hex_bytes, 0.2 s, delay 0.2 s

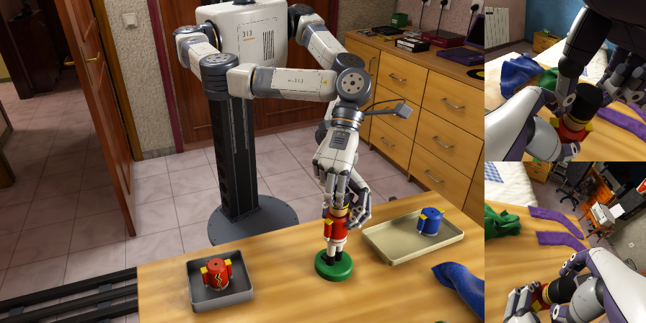R 173 473 607, 0 100 0, -50 0 -87, 43, tips 14 18 125, 24 76 125, 7 76 125, -9 40 59, -22 41 54. L 176 543 612, -50 61 -61, -77 0 64, 41, tips 15 -18 124, 23 -74 126, 6 -74 125, -10 -43 56, -22 -41 51. Base. Camera 697, -4 53 85, 100 7 0

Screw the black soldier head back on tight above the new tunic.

8037F88038068052CC85C8008008008008008008008008007FA81181D8087F6817800800800800800800B9E800800800800800800800800800800800800800800800800800800
